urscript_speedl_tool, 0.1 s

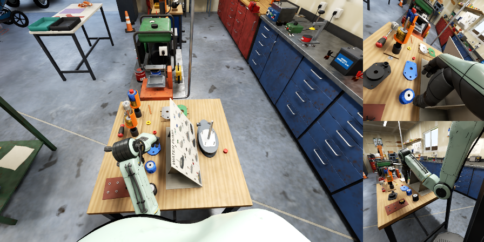R -174 697 409, 0 100 1, 27 -1 96, 76, tips 19 9 149, 27 103 150, 5 103 150, -16 104 146. Base. Head -42 49. Camera 1664, 0 75 66, 100 0 0

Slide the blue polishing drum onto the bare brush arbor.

speedl(in_tool([-0.007, -0.027, 0.157, 0.02, 0.01, 0.22]), a=5)
rq_move(87)
set_thumb([0.000, 0.000, 0.000])
set_index([0.000, 0.000, 0.000])
set_middle([0.000, 0.000, 0.000])
set_ring([0.000, 0.000, 0.000])
set_base([0.000, 0.000, 0.00])
set_head([0.00, 0.00])
